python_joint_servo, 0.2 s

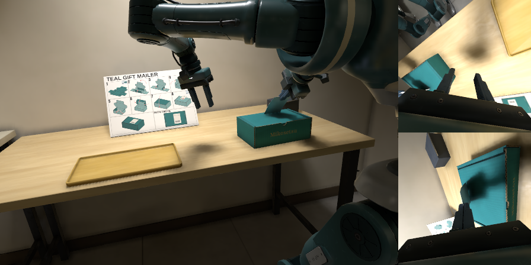R joints 95 8 -112 112 37 -84 24, 468 31 169, 76 4 -65, -65 -2 -76, 0. L joints 106 62 -116 91 111 -72 -20, 481 331 174, 1 -26 -97, 67 72 -18, 45. Torso joints 403. Base. Camera -390 519 380, 93 -17 -33, -21 -97 -8
right.servo_j([1.650, 0.138, -1.956, 1.959, 0.650, -1.468, 0.424])
right.gripper.move(0.000)
left.servo_j([1.852, 1.089, -2.027, 1.584, 1.941, -1.248, -0.343])
left.gripper.move(0.045)
torso.move(0.403)
base.move(0.000, 0.000, 0.000)

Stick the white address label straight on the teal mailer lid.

right.servo_j([1.619, 0.128, -1.981, 1.964, 0.613, -1.479, 0.453])
